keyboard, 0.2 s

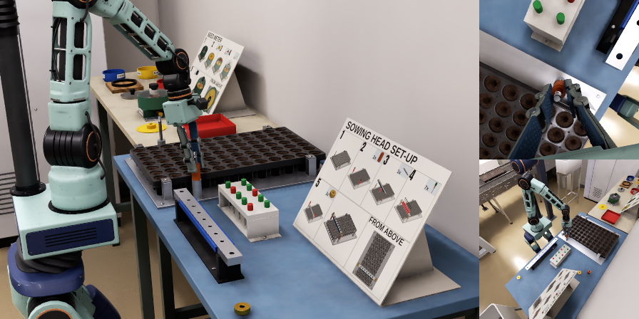R -145 669 1854, 16 98 -8, -47 0 -88, 23. Base. Camera 1656, -1 34 94, 100 4 0

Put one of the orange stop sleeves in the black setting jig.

> z24
